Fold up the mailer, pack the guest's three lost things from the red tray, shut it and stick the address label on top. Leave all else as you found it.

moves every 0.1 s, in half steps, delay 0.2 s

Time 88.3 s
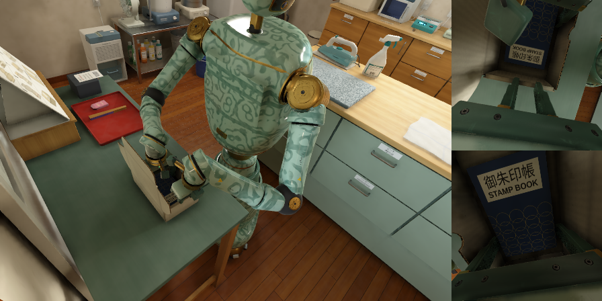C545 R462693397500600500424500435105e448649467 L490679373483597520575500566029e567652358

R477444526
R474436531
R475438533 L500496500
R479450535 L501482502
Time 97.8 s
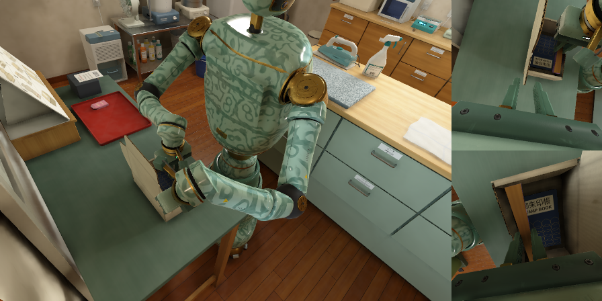C545 R477677393500600500425500434017e446638456 L482649351469587539576498565026e561636346

R501540502e521530511
R500524500
R500512500
hold
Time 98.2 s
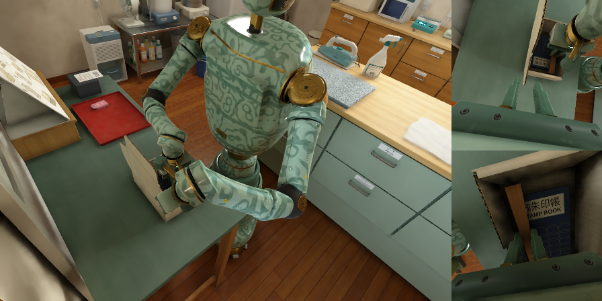C545 R477689394500600500425500433017e452647460 L482649351469587539576498565026e561636346

hold
R501498502501500502512
hold
hold
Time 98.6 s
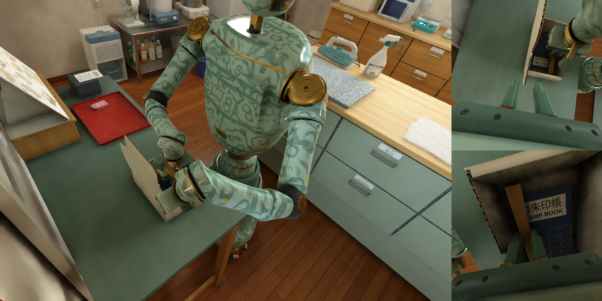C545 R477690394500600500425500434017e452647460 L482649351469587539576498565026e561636346

hold
R500496500
R500486500
R500470500
R501446502
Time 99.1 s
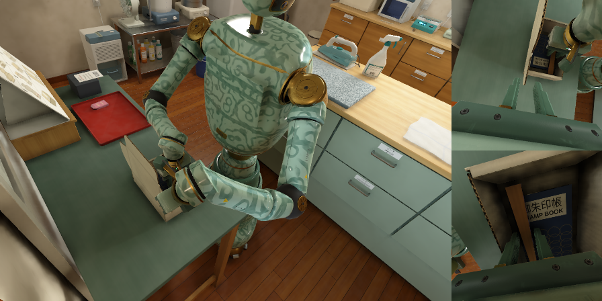C545 R477690394500600500425500434029e452647459 L482649351469587539576498565026e561636346

R498428504
R493424513
R482432529500500500509
R451454557e442470546
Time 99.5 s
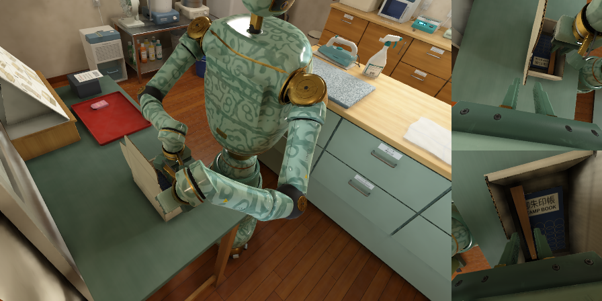C545 R477677394500600500425500433029e444638457 L482649351469587539576498565026e561636346

R419478579502502499508e437490582
R404492591502508499500e438496605
R402498592502518499510e445494612
R402500592502532499500e455490617
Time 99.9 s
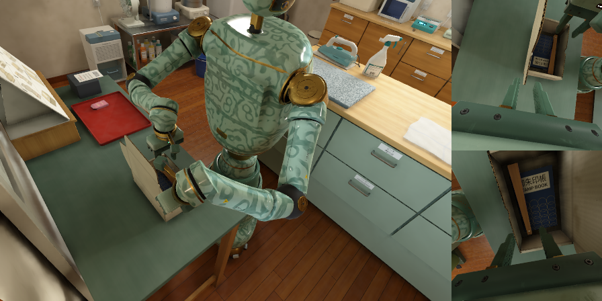C545 R465669407499600499425499434046e432634472 L482649351469587539576498565026e561636346

R402502595502544499509e466486621
R405502595502550499500e476482621
R404502601503552500508e485478624
R408504600503552500500e496474618
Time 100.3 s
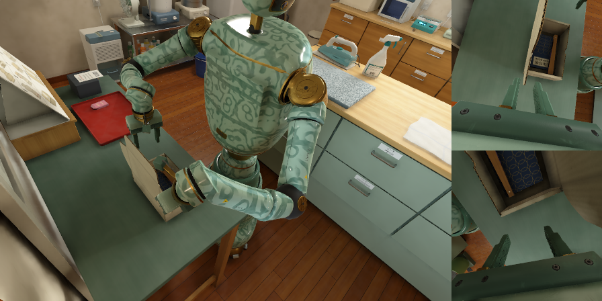C545 R444669427500600499410500456065e424631498 L482649351469587539576498565026e561636346

R408504600503552500500e503470614
R408504600500552500500
R408504600500550500500
R408502600501550502500
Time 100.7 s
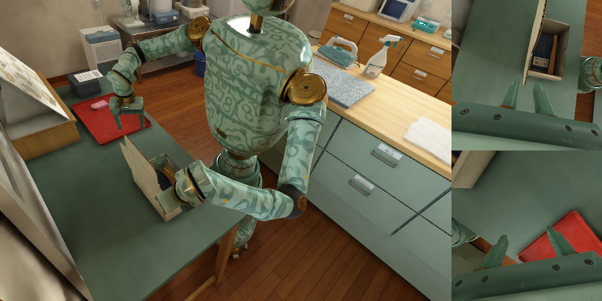C545 R427669446500600500401500488073e425627517 L482649351469587539576498565026e561636346

R410502599503550500500
R410502599501550502500
R408504600501550502500
R410502599500550500500
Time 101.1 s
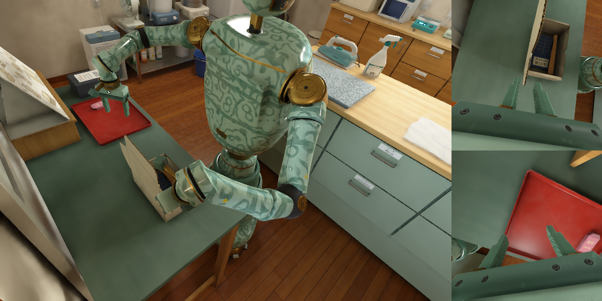C545 R408670467500600500403500525073e428617536 L482649351469587539576498565026e561636346

R410506596500548500500
R412522595501538502500
R423538586501524502500
R442544569
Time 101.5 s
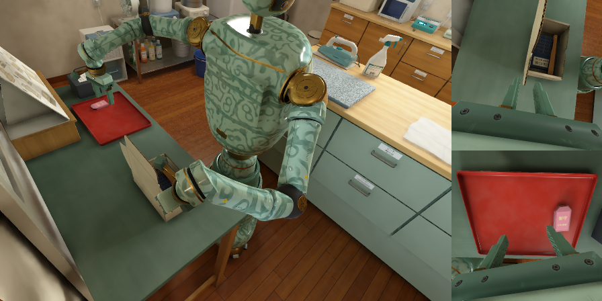C545 R386671491501600499421501562073e432607546 L482649351469587539576498565026e561636346

R464540541
R484526518
hold
hold
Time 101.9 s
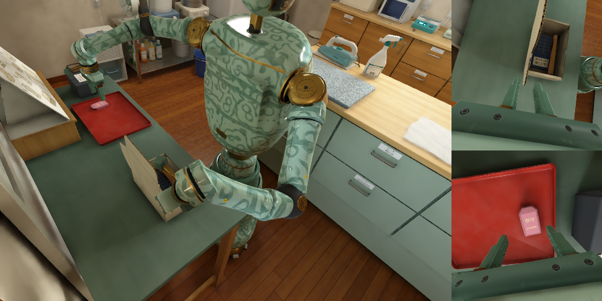C545 R375679504500600499426501567073e432610546 L482649351469587539576498565026e561636346

hold
hold
hold
hold
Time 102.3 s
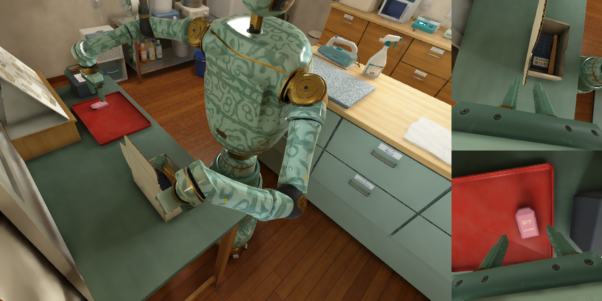C545 R374680504500600500426500567073e432610545 L482649351469587539576498565026e561636346

R502498499
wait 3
R496528498500506500494
R492554499500510500500
R494556499500506500493
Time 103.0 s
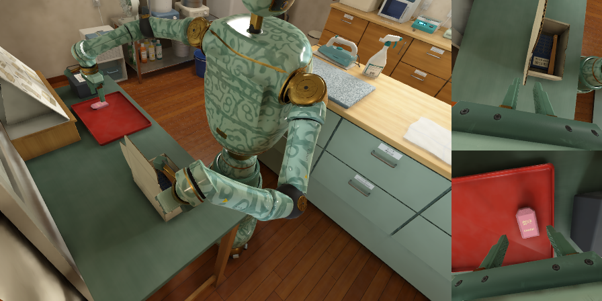C545 R375680504500600500426500567073e432610545 L482649351469587539576498565026e561636346

R500542500
R503526500
R503518500
hold
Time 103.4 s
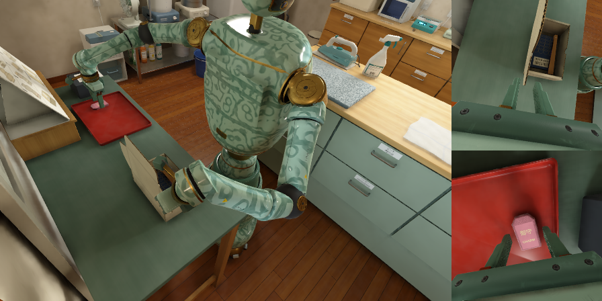C545 R373691504500600500429500570060e432617542 L482649351469587539576498565026e561636346

hold
R500500500
R500500500500500500494
hold
hold
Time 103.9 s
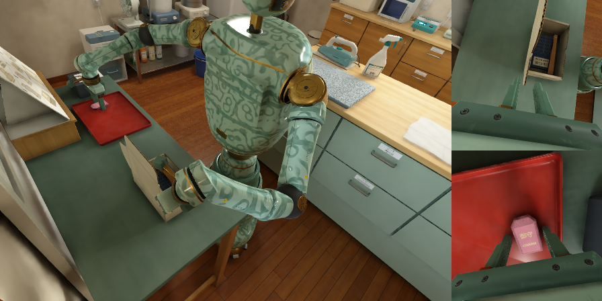C545 R373693504500600500429500570060e432618541 L482649351469587539576498565026e561636346

R500500500500500500494
hold
R501500502500500500494
hold
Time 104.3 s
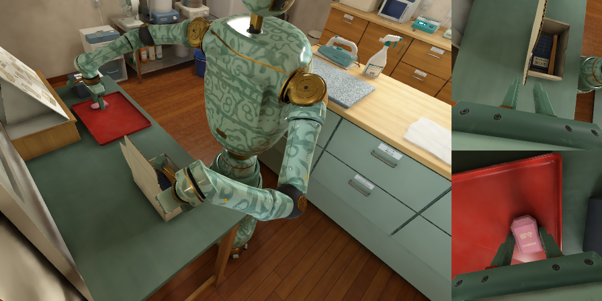C545 R373693504500600500429500570048e432618541 L482649351469587539576498565026e561636346

R501500502500500500494
hold
R500500500500500500494
hold
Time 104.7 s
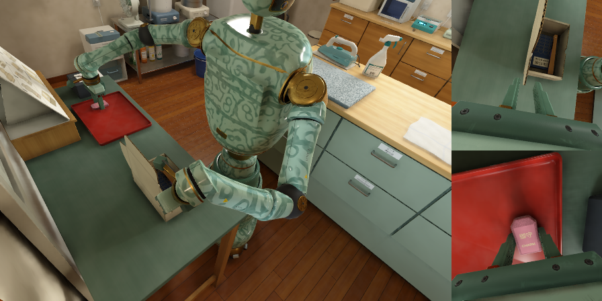C545 R373693504500600500429500570043e432618541 L482649351469587539576498565026e561636346

hold
R503470498
R507436492
R522414473
R540410451498502501500
R557424430
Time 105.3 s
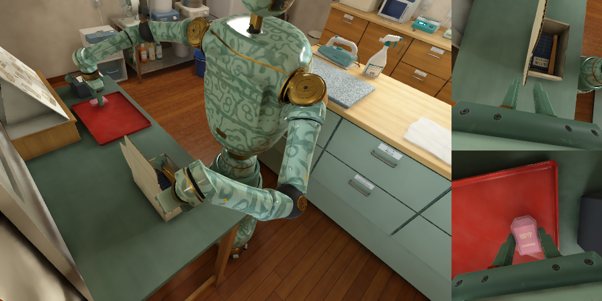C545 R375682501499600500429500570043e432612544 L482649351469587539576498565026e561636346

R568448416497504500500
R574472406496504501500
R577488401
R579494400497502502500
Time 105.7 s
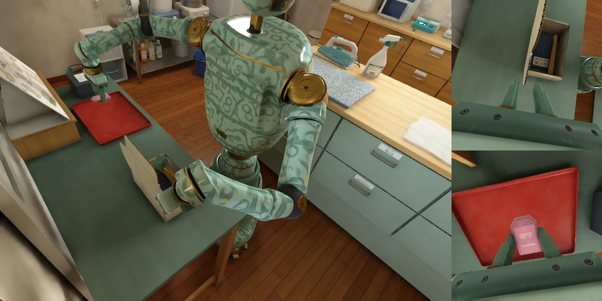C545 R389670484497600498431499572043e431609544 L482649351469587539576498565026e561636346

R576496402497502502500
R579498403497502502500
R579498403497502502500
R577496401497502502500
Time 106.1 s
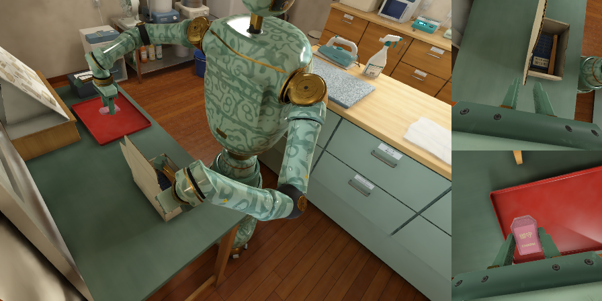C545 R405670463496600497432499573043e427618534 L482649351469587539576498565026e561636346

R579496400497502502500e486542411
R579496403497502502500e491538405
R577496404497504502500e493528401
R577498404e497520396
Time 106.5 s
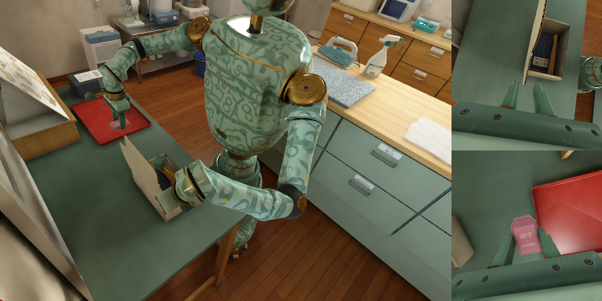C545 R421669441494600495433499574043e424626515 L482649351469587539576498565026e561636346

R579498403e505514389
R578496405e511510392
R579498407e520506393
R582498407e529504391
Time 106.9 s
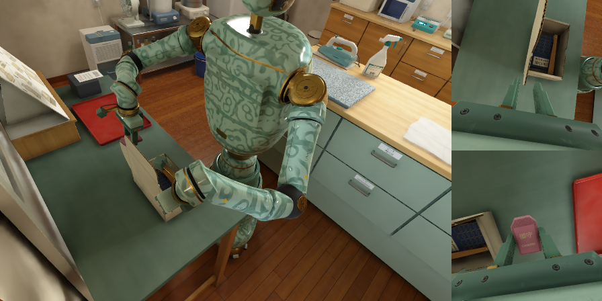C545 R437669420493600495434499575043e424629491 L482649351469587539576498565026e561636346

R582498407e537502392
R582500407e545502396
R577502414497498500500e551502406
R553518441e545514444
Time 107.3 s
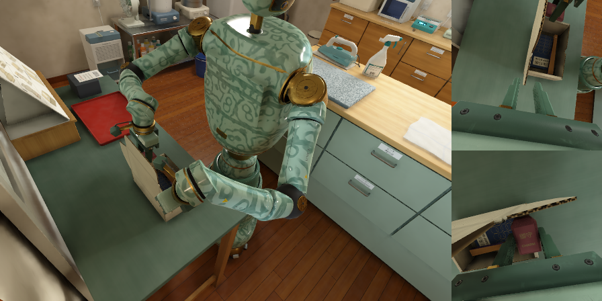C545 R452669402493600495434499575043e429629473 L482649351469587539576498565026e561636346

R526536475e530528484
R506528495e514524502
hold
hold
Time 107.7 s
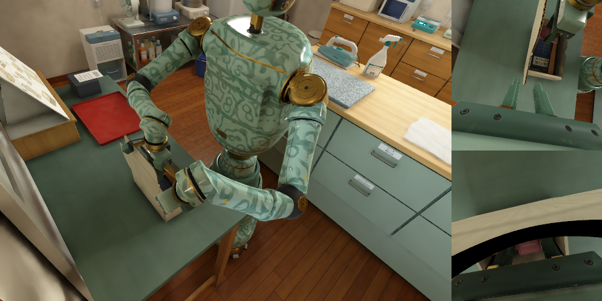C545 R462674391493600495434500575043e438632459 L482649351469587539576498565026e561636346

R501500502
hold
hold
hold
R500500503
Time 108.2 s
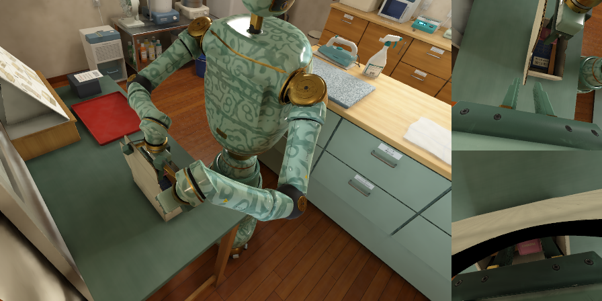C545 R462675391494600494434500575043e438633460 L482649351469587539576498565026e561636346

hold
hold
hold
R500524503
R500550503
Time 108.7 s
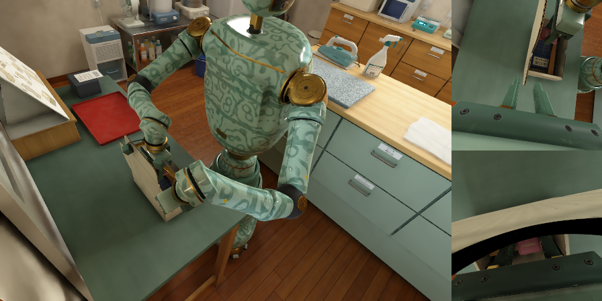C545 R461675392494600494434500575043e438633460 L482649351469587539576498565026e561636346

R500560503
R501556502
R501542502
R501526502
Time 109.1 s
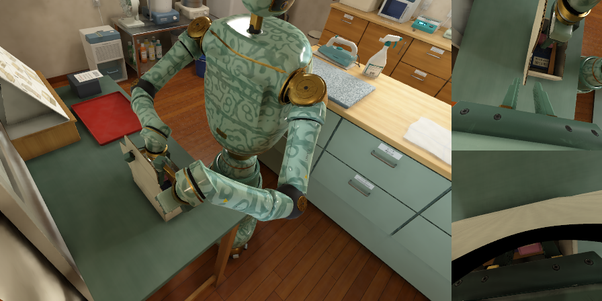C545 R461685392494600495434500575043e441638462 L482649351469587539576498565026e561636346

hold
hold
hold
R500502500500500500517
hold
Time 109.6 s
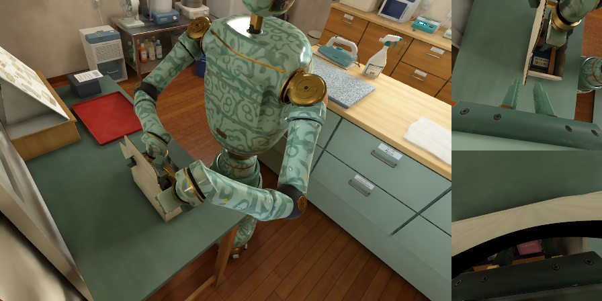C545 R461690392494600494434500575043e443641463 L482649351469587539576498565026e561636346

hold
hold
R501490502
R501478502
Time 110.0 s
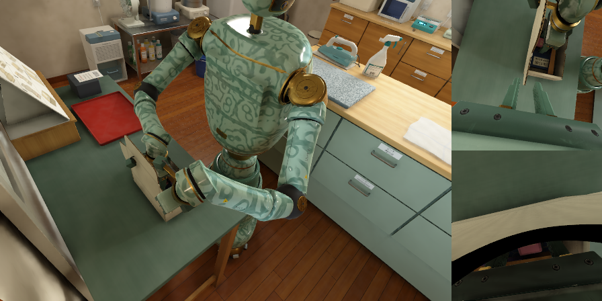C545 R461690392494600494434500575060e443642463 L482649351469587539576498565026e561636346

R500458500
R500434500
R501430504500500500497e481466489
R501444512
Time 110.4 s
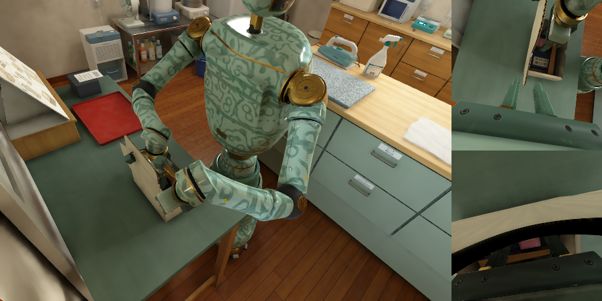C545 R461684392493600494434500575060e441639463 L482649351469587539576498565026e561636346

R500454520500494500496
R494450531496484501500
R484450541490468500496
R476458550484448500500e468512573
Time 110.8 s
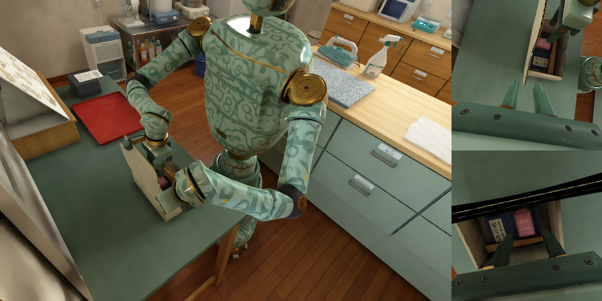C545 R461670396493599492430501571054e435631464 L482649351469587539576498565026e561636346

R469470555480434498495e479532590
R463476557480430498500e485536598
R458476553480432500496e491530596
R455474546480432500500e497522586
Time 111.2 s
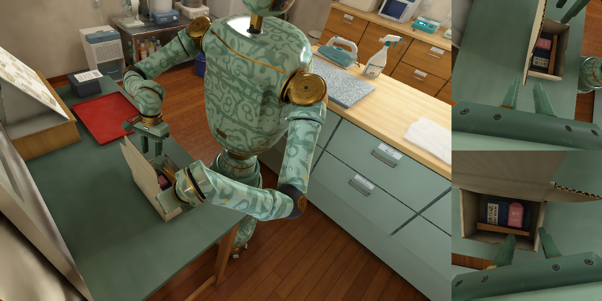C545 R455662407501597477406509533045e430636482 L482649351469587539576498565026e561636346

R452468536479432499496e500512571
R449464522479432499500e498504550
R445460508480432500496e496498521
R445458495480432500500e495492497
